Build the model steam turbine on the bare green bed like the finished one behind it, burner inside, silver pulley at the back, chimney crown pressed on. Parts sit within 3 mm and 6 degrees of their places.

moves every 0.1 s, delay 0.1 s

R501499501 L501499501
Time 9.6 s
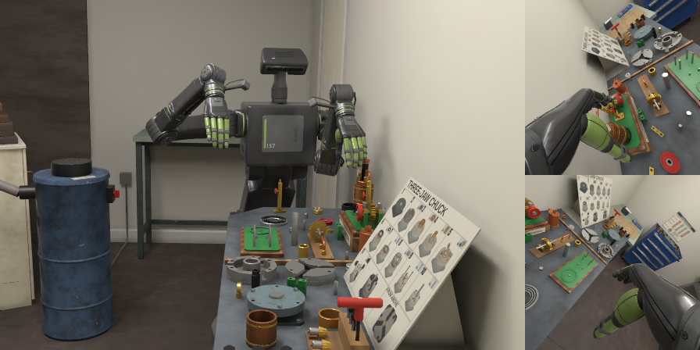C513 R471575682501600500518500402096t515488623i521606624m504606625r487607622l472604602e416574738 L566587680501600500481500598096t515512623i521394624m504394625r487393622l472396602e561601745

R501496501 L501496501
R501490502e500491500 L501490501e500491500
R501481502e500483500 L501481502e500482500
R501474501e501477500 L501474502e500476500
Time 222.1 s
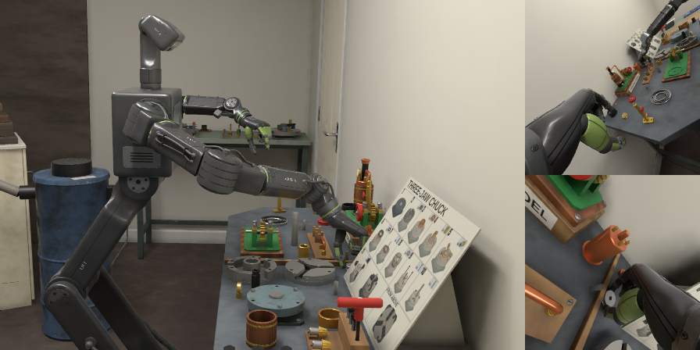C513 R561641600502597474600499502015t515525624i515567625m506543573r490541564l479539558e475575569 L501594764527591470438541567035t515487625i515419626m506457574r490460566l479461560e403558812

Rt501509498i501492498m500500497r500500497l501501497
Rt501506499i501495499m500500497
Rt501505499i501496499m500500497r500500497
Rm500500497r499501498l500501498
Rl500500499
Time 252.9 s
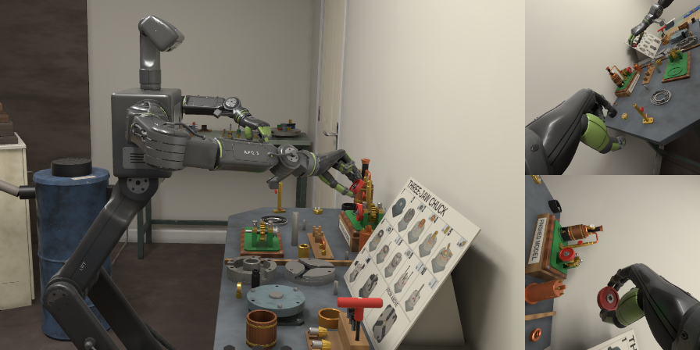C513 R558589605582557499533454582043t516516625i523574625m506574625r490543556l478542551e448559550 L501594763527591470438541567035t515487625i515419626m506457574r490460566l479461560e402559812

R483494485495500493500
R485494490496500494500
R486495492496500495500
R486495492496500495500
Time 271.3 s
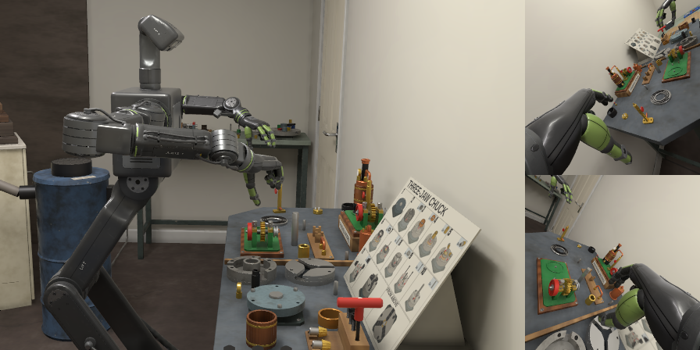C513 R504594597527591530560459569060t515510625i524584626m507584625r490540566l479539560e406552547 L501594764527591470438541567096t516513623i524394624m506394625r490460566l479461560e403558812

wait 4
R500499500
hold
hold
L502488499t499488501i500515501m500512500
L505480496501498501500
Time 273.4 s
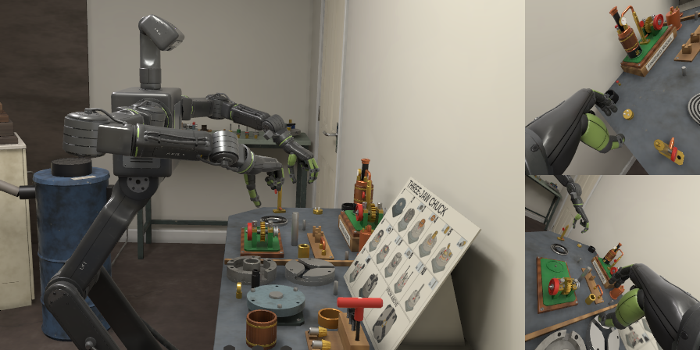C513 R504594597527591530560460569060t515510625i524584626m507584625r490540566l479539560e406552547 L540618739507600495408508537043t515483624i524425625m506424625r490460565l479461559e461560803

L524525485504492504500t500501500
L515521491503495502500
L506516497502497501500
L501512500
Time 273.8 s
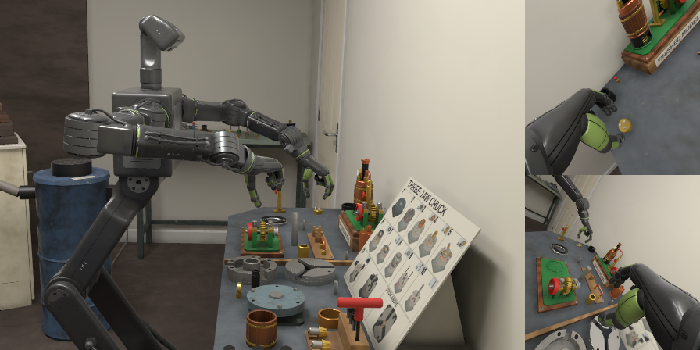C513 R504594596527591530560460569060t515510625i524584626m507584625r490540566l479539560e406552547 L551629732500600500403500526044t515483624i524423625m506423625r490460566l478461560e475565792

hold
L499501502
hold
hold
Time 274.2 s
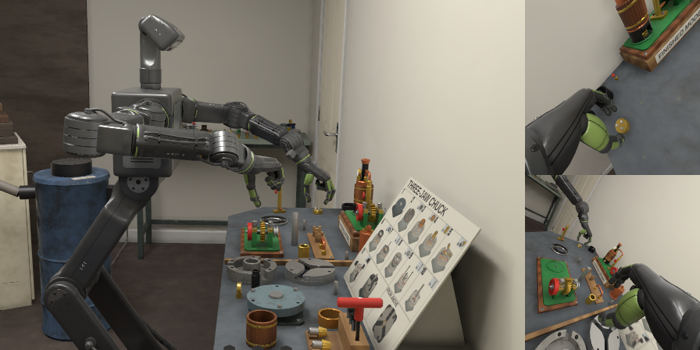C513 R504594597527591530560459569060t515510625i524584626m507584625r490540566l479539560e406552547 L552632732500600501403500525045t515483624i524423625m506423625r490460566l478461560e476566791

hold
hold
hold
L499499502
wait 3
L500505501
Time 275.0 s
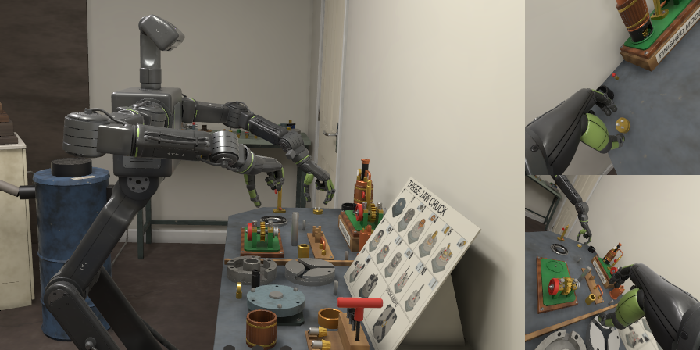C513 R504594597527591530560459569060t515510625i524584626m507584625r490540566l479539560e406552547 L552632732500600501403500525045t515483624i524423625m506423625r490460566l478461560e476566791

L500512502499500500500
L500515502
L500513501
L499509500
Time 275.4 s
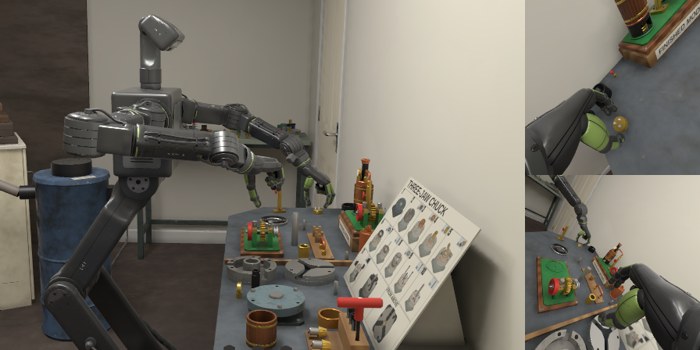C513 R504594596527591530560459569060t515510625i524584626m507584625r490540566l479539560e406552547 L552637733500600500403500525045t515483624i524423625m506423625r490460566l478461560e476568790

L499505500
L499502501
L499500501
hold
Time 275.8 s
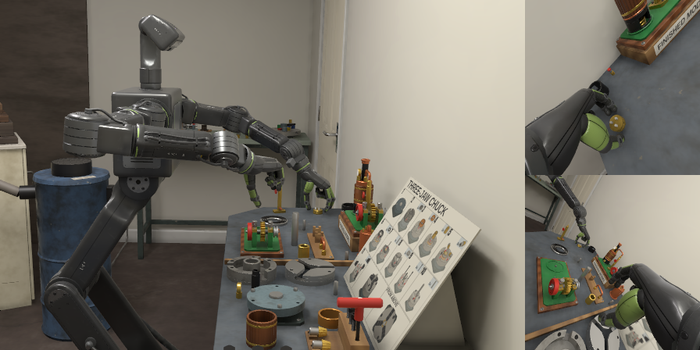C513 R504594597527591530560459569060t515510625i524584626m507584625r490540566l479539560e406552547 L552640733500600500403500525045t515483624i524423625m506423625r490460566l478461560e476570790

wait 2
L499499500t500495500i500505500m500505500
L499500499
Li500505500m500505500
Lt500496500i500505500m500505500
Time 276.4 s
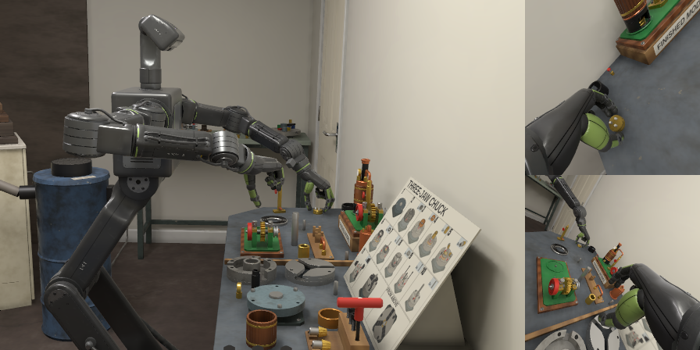C513 R504594596527591530560459569060t515510625i524584626m507584625r490540566l479539560e406552547 L552640732500600500403500525037t515479624i524428625m506427625r490460566l478461560e476570790

Lt500497500i500505500m500505500
Lt500497500i500505500m500505500
Lt500496500i500505500m501500500
Lt500501500i500505500m500499500
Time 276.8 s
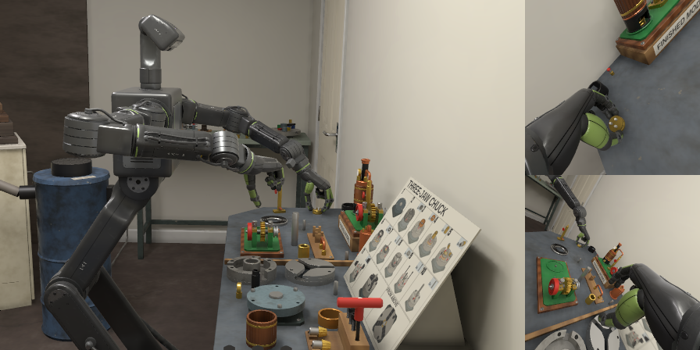C513 R504594596527591530560459569060t515510625i524584626m507584625r490540566l479539560e406552547 L552640732500600500403500525029t515476624i524433626m506432626r490460566l478461560e476570790

Lt500499500i500501500m500502500l501500499
Lt500494499i499503499m500504499r500500498
Lt501491499m500505499r500500497l501500497
Lt501493499m500503499
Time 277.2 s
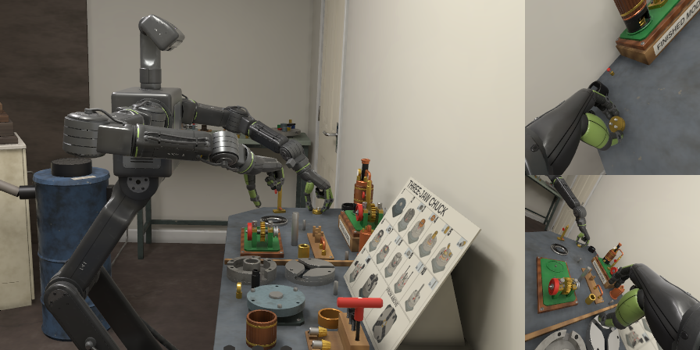C513 R504594596527591530560459569060t515510625i524584626m507584625r490540566l479539560e406552547 L552640732500600500403500525028t515476624i524434626m506433625r490460566l479461559e476570790

Lr500500497l500500497
Li500503499m500503499r500500497
Ll500500498
Lr500500497l501499498
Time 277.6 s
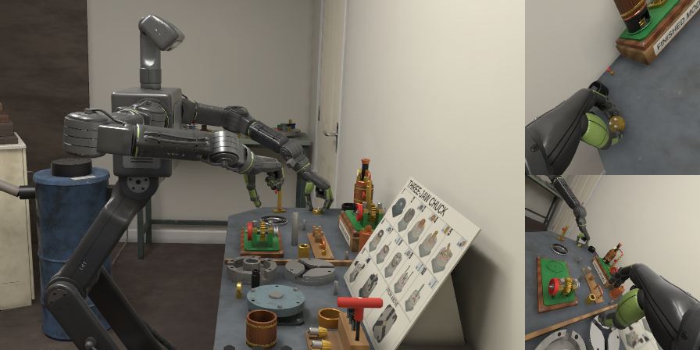C513 R504594596527591530560459569060t515510625i524584626m507584625r490540566l479539560e406552547 L552640732500600500403500525027t515475625i524434625m506433625r490460561l479461556e476570790

Lt500494498l501499498
Lr500499498l500499498
L499497500
L498487499
L495478495t501494499i499503499m500504499r500499499
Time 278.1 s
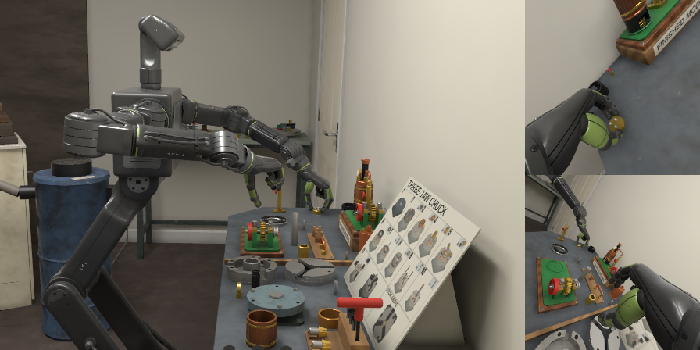C513 R504594597527591530560459569060t515510625i524584626m507584625r490540566l479539560e406552547 L552639732500600500403500525024t515473623i524435625m506433625r490459559l479459553e476570790

L484478481t500496500i499502500e502490500
L473484467t500496500i500503500m500503500l500500499
L467489458t499501502i501501501m500503501r500501508l500502506
L466493456t499500502i501503501m500503501
